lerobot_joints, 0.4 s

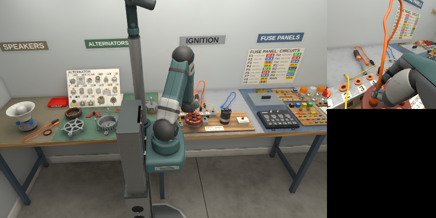R joints -63 32 138 -43 39, 246 447 999, -18 49 -85, 83 54 13, 0, tips 16 35 124, 17 54 125, 7 43 70. Torso joints 746. Base. Camera 28 -778 1895, 2 81 -58, 100 -5 -2
{"j1.pos": -63.5, "j2.pos": 31.9, "j3.pos": 138.5, "j4.pos": -43.3, "j5.pos": 39.3, "grip.pos": 0, "thumb_x.pos": 15.7, "thumb_y.pos": 35.2, "thumb_z.pos": 123.6, "index_x.pos": 16.6, "index_y.pos": 54.4, "index_z.pos": 125.1, "middle_x.pos": 6.6, "middle_y.pos": 43.4, "middle_z.pos": 69.6, "t1.pos": 745.5, "forward.pos": 0.0, "left.pos": 0.0, "turn_left.pos": 0.0}

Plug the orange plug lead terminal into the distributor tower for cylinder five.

{"j1.pos": -63.4, "j2.pos": 34.8, "j3.pos": 138.1, "j4.pos": -45.2, "j5.pos": 39.2, "grip.pos": 0, "thumb_x.pos": 21.3, "thumb_y.pos": 76.2, "thumb_z.pos": 100.4, "index_x.pos": 25.2, "index_y.pos": 15.4, "index_z.pos": 98.5, "middle_x.pos": 6.6, "middle_y.pos": 43.5, "middle_z.pos": 64.9, "t1.pos": 744.7, "forward.pos": -0.2, "left.pos": 0.0, "turn_left.pos": 0.0}
